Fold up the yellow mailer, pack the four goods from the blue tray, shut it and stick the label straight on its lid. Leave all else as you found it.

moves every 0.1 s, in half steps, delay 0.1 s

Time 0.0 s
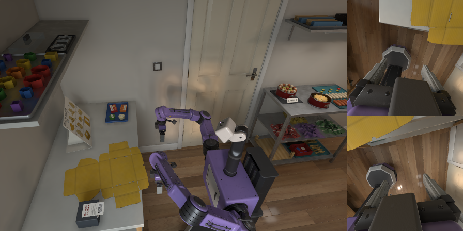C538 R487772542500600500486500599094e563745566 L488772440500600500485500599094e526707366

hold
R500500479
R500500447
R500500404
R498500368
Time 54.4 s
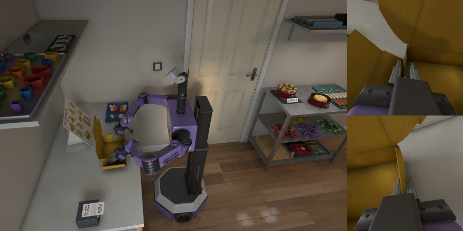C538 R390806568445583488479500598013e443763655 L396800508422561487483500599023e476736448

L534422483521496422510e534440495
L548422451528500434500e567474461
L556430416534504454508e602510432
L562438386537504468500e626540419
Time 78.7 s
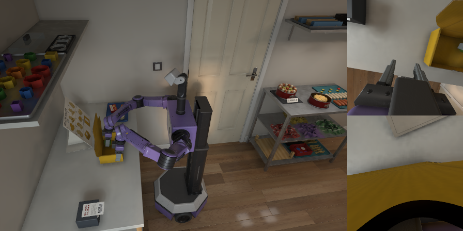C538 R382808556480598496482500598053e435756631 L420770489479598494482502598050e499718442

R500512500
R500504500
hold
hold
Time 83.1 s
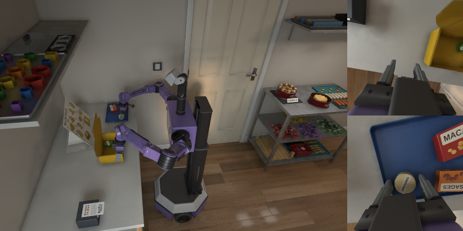C538 R392810645480598496482500598069e475754689 L420770489479598494482502598050e498718442

R500500500500500500496
hold
R500498500500500500497
hold
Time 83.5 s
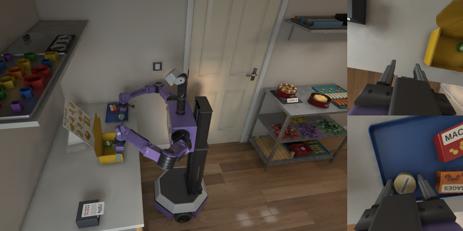C538 R392810645480598496482500598065e475754689 L420770489479598494482502598050e498718442

R500500500500500500497
R500500500
R500500500500500500497
hold
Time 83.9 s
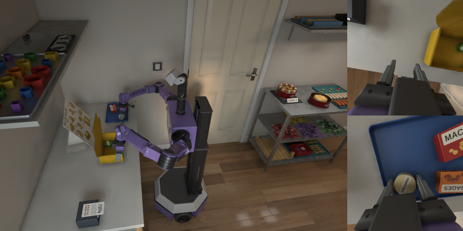C538 R392810645480598496482500598059e475754689 L420770489479598494482502598050e498718442

R500500500500500500497
hold
R500500500500500500497
hold
R500500500500500500497
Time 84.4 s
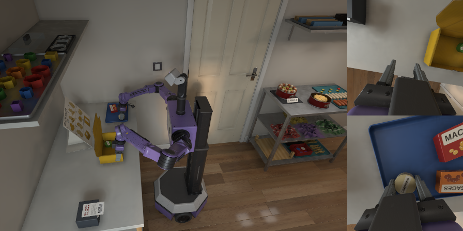C538 R392810645480598496482500598052e475754689 L420770489479598494482502598050e498718442

R500500500500500500497
R500500500500500500497
R500500500500500500497
R500500500500500500497
R500500500500500500497
R500500500500500500497
R500500500500500500497
R502482499500500500497
R500452496500500500497
R503426469e486492492
R508416424e463492479
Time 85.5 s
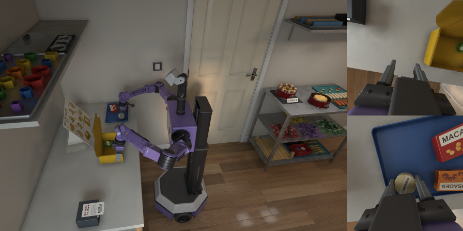C538 R392806645480598496482500598052e475754689 L420770489479598494482502598050e498718442

R512422381e442496466
R513432354
R513440342
R516442338
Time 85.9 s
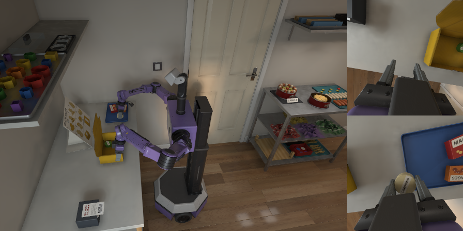C538 R393794625480598497482500598052e467753685 L420770489479598494482502598050e498718442

R516446338e413472418
R515450336e415470405
R514460335e419470394
R512470331e425474386
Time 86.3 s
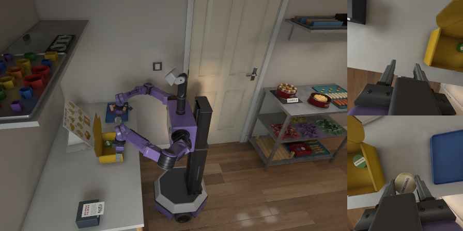C538 R396785598480598497482500598052e453748672 L420770489479598494482502598050e498718442

R512484331e433474375
R511504334e443488372
R510520348e456498378
R508530374e470506400
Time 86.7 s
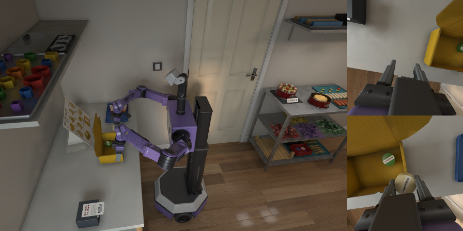C538 R397783570480598497482499598052e441744651 L420770489479598494482502598050e498718442

R504528413e482512430
R502518453e491508459
hold
hold
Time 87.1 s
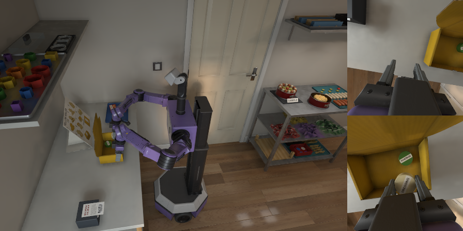C538 R398787556480598497482500598052e436745636 L420770489479598494482502598050e498718442

hold
hold
hold
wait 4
R498528501
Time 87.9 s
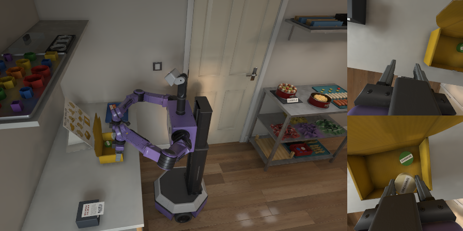C538 R398787556480598497482500598052e436745637 L420770489479598494482502598050e498718442

R498558501
R500588500e498550505 Le499500498
R500600500500500500497e500560504
R502596499498500501497e501560502
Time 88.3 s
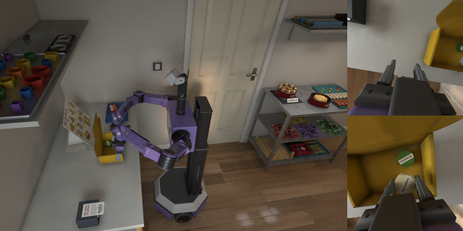C538 R398799556480598497482500598052e436751637 L420770489479598494482502598050e498718442

R503586501
R503558501501500502497
R500532500501500502512
R500512500
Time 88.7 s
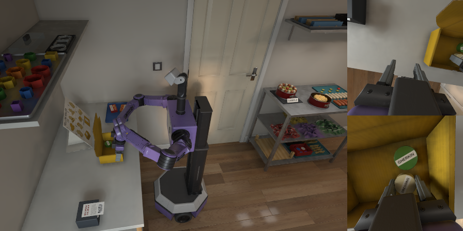C538 R398810556480598497482500598052e436757638 L420770489479598494482502598050e498718442

hold
hold
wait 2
R500468500
R500432500e497464499
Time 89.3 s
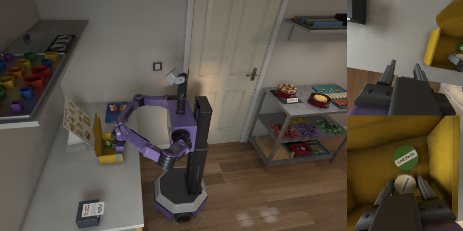C538 R398811556479598497482500598064e436757637 L420770489479598494482502598050e498718442

R499388503e498444501 Le498502501
R497368515500506500504e501434506
R486380558500522500500e509432534
R476412605500540500504e520442565
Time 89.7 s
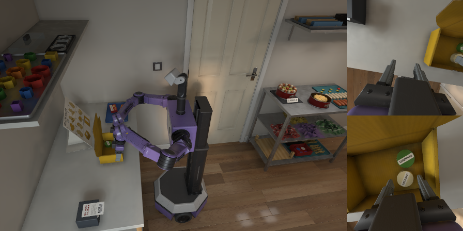C538 R398793557479598497484500599068e437747639 L420770489479598494482502598050e498718442

R467448644499554498500e531462593
R462470663499560498504e537476601
R460488668499562498500e542488596
R460500668502562499503e545496589
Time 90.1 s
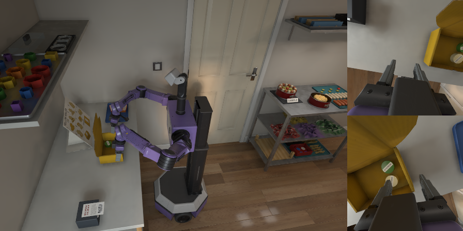C538 R393784577479598502509500600075e440742651 L420770489479598494482502598050e498718441

R460510668502560499500e545506581
R458516667502560499503e544508572
R458520667500558500500e546508566
R457522666500556500500e543508556
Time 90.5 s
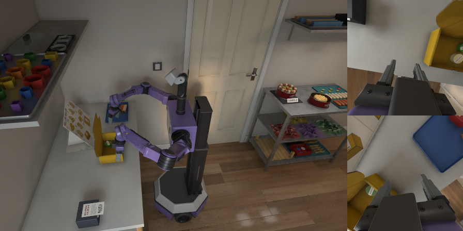C538 R386784604481598509543500590081e448742665 L420770489479598494482502598050e498718441

R458522665503554501500e537510546
R458522663503552501500e532512537
R458522665503550501500e525514529
R456518664500550500500e518512520
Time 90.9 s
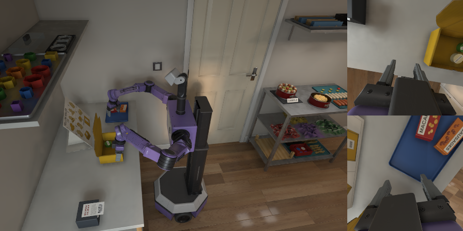C538 R378789635486598515572500570081e456744675 L420770489479598494482502598050e498719442

R457516661500548500500e508508510
R458514656500544500500e501508502
R464510634503536501500e494504494
R471506605503528501500e490504490
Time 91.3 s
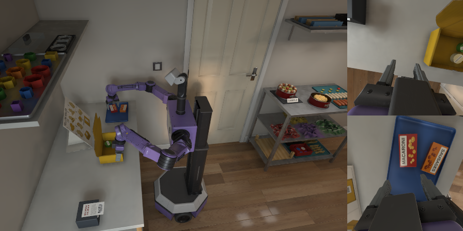C538 R372791659490598517586500550081e457746676 L420770489479598494482502598050e498718441

R481502565503518501500
R490500531
hold
hold
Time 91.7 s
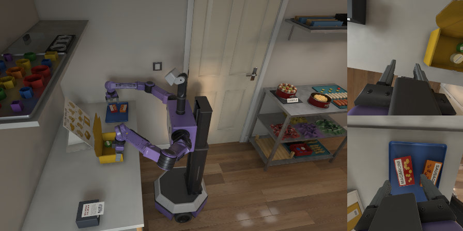C538 R368792673493598519592499539081e455746674 L420770489479598494482502598050e498718442

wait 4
R499498498
hold
hold
hold
R498536505500500500497
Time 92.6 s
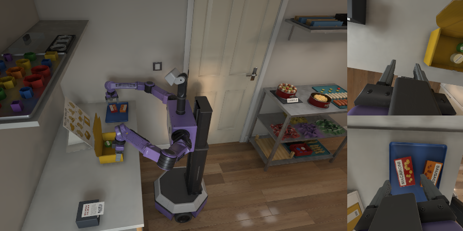C538 R368792673492598520592500539081e455746674 L420770489479598494482502598050e498718442

R495570512
R495598519
R493598520500500500497
R494574515500500500497
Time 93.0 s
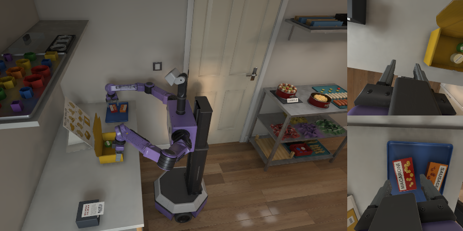C538 R367801674493598519592499538078e455749674 L420770489479598494482502598050e498718441

R498540508499500503496
R499514503
hold
hold
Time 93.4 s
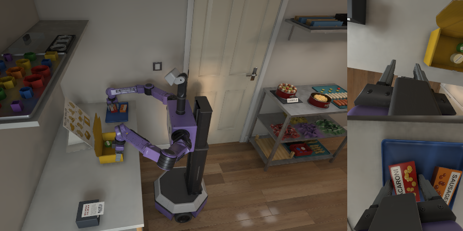C538 R367810676492598519592500538071e454751674 L420770489479598494482502598050e498718441

R500500500500500500497
R500500500500500500497
R500500500500500500497
hold
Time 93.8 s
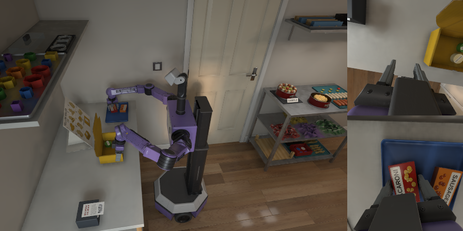C538 R367810676492598519592500538068e455751674 L420770489479598494482502598050e498718442

R500500500500500500497
hold
R499500498500500500497
hold
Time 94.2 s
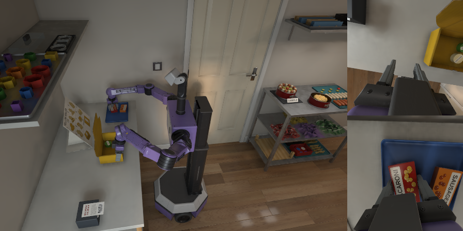C538 R367810676492598519592500538062e455751674 L420770489479598494482502598050e498718442

R500500500500500500497
hold
R500500500500500500497
R500500500500500500497
R500500500500500500497
R500500500500500500497
R500500500500500500497
R500500500500500500497
R500500500500500500497
R502482499500498500497e499504498
R503452496500498500497
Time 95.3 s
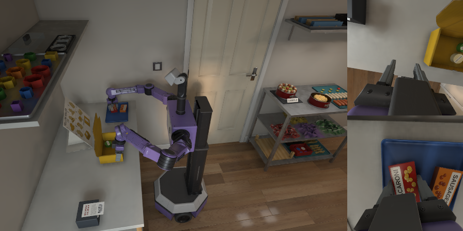C538 R367810676492598519592500538059e454751674 L420770489479598494482502598050e498718442

R509426470500494500497
R520414429500486500497
R531420387500478500497
R540430361502472499497e507476505
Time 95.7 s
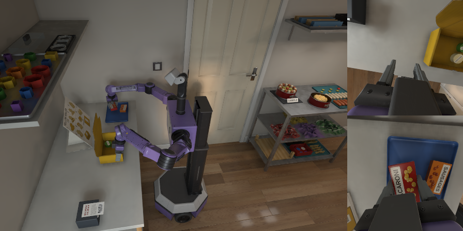C538 R369798667490598519589501545059e456748676 L420770489479598494482502598050e498718442

R544440348501470497497e497482495
R545446345499468498497
R545448342499466498497
R546452340500464500497
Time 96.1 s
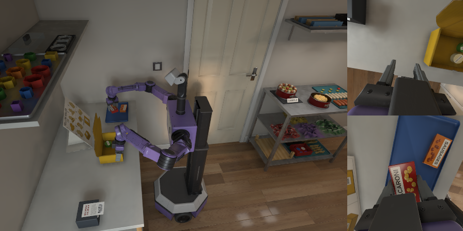C538 R376788642487598517580500560059e455744674 L420770489479598494482502598050e498718442

R545456338500462500497e469474460
R544460336499462498497e464478451
R543466334499460498497e457482439
R543470334499458498500e458478432
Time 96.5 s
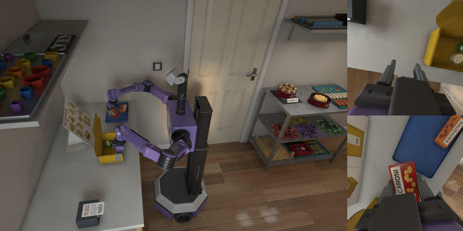C538 R382782618484598514567500574059e452741669 L420770489479598494482502598050e498718442

R541476334500454500500e458478425
R538482333500452500500e457482414
R535490332500452500500e457492405
R532498331497450499500e458500395
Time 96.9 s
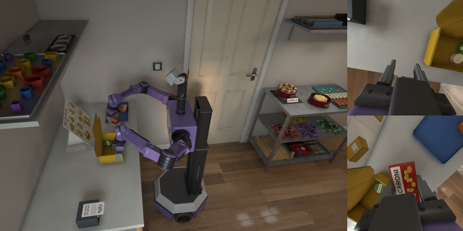C538 R389778591481598510546499589059e444737657 L420770489479598494482502598050e498718442

R527508330497448499500e463514392
R522518330497444499500e468522385
R516526331498442501500e473530373
R508536333498442501500e483538370
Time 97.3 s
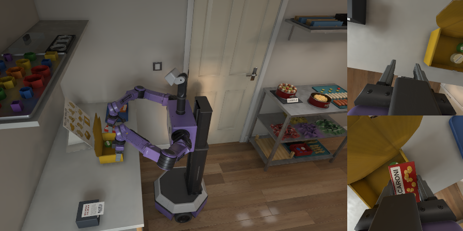C538 R393780559480598503513499599059e436739633 L420770489479598494482502598050e498718442

R503540348498446501500e492540374
R499538375498456501500e500536393
R499528411498468501500e505528426
R499516453
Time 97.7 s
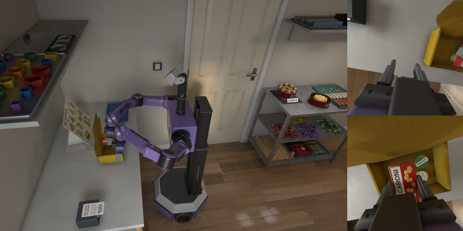C538 R394786536480598498485499599059e436745615 L420770488479598494482502598050e498718442

hold
hold
hold
R498500501500500500497
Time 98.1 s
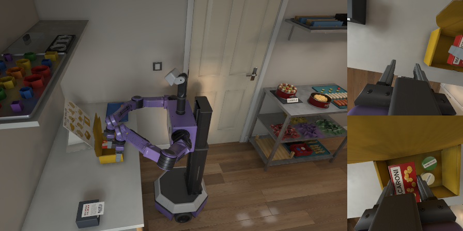C538 R393787534480598496482500598059e436746613 L420770489479598494482502598050e498718442

R498504501500500500497
R498528501500500500497
R496556500500500500497
R496584500500500500497e497546504 Le498500501
R496598500500500500497e500556504
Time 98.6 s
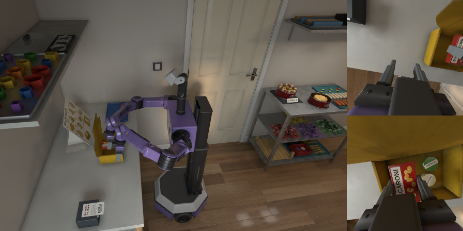C538 R393791534480598496482500598059e436747613 L420770489479598494482502598050e498718442

R498596501501500502497e501556502
R498584501501500502497
R500558500500500500497
R500532500498500501512
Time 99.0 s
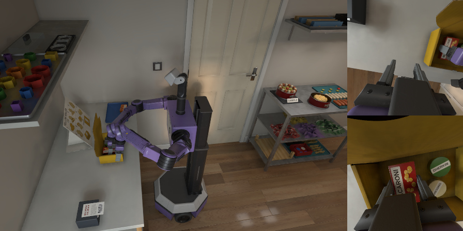C538 R392807534480598497482499598059e436756613 L420770489479598494482502598050e498718441

hold
hold
hold
hold
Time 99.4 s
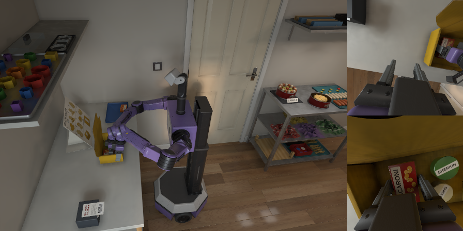C538 R392811534479598496482500598071e436758613 L420770489479598494482502598050e498718441

hold
R500466500
R501428502e496464497
R499382510500504500500e495442503
R501362527499510498500e496430514
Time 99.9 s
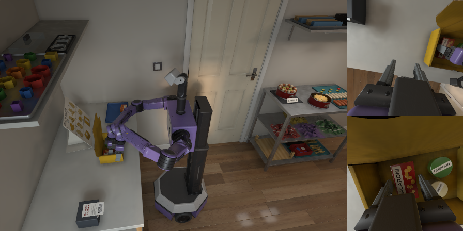C538 R392804534479598496483500598071e436756614 L420770489479598494482502598050e498719442

R497378573498528496500e496430555
R496414621497546495500e498446599
R492446660496558493500e505460632
R495468677495564491500e516468644
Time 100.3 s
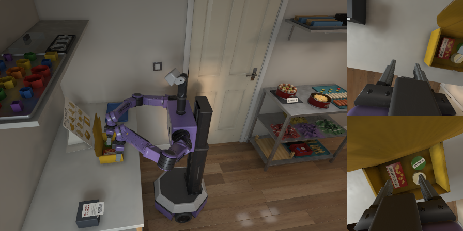C538 R392785547480598498499502600071e435745621 L420770488479598494482502598050e498719441

R498482682495566491500e528476647
R500492683495566491500e538488643
R502500682495566491500e549494638
R503508683495566491500e559498632
